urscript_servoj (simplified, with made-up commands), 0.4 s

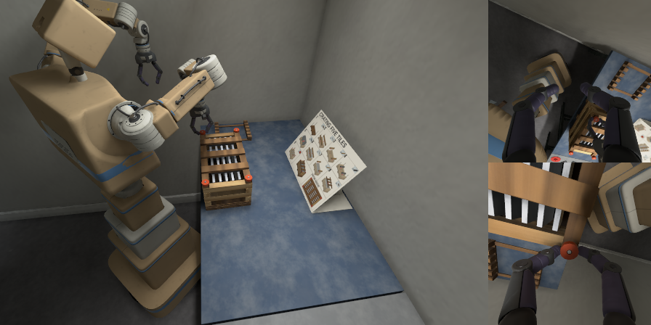R joints 109 4 -112 89 -70 18 25, 397 -99 174, 0 -1 -100, -86 52 0, 24, tips 0 -21 146, 0 20 147. L joints 141 20 -121 100 -72 44 -36, 380 209 350, 0 0 -100, 94 -34 0, 34, tips 0 26 146, 0 -25 146. Torso joints 541. Base. Camera -229 -816 821, 60 43 -68, 60 -80 2
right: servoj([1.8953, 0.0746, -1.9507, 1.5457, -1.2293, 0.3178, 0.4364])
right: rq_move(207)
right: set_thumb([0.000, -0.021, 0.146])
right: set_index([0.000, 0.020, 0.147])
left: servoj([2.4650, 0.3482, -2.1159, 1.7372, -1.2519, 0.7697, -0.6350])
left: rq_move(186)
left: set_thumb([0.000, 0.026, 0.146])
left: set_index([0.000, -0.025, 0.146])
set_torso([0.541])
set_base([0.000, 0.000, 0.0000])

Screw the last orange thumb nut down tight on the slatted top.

right: servoj([1.8855, 0.0823, -1.9273, 1.5401, -1.2534, 0.3132, 1.3303])
right: rq_move(238)
right: set_thumb([0.000, -0.014, 0.144])
right: set_index([0.000, 0.009, 0.144])
left: servoj([2.4679, 0.3479, -2.1154, 1.7364, -1.2537, 0.7726, -0.6363])
left: set_thumb([0.000, 0.025, 0.145])
set_torso([0.539])
set_base([0.000, 0.000, 0.0001])
